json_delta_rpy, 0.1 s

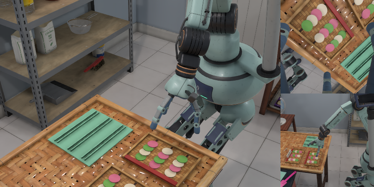R 411 295 156, 34 12 -93, 62 -78 12, 142, tips 0 -79 147, 70 41 147, -70 40 147. Base. Camera 929 944 853, -43 -69 -58, -85 53 0

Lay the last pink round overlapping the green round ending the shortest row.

{"arm": {"position": {"x": -6.4, "y": 8.5, "z": 13.3}, "rotation": {"roll": 0.8, "pitch": 0.2, "yaw": -1.9}, "thumb": {"thumb_x": 0.0, "thumb_y": -1.5, "thumb_z": -0.6}}}
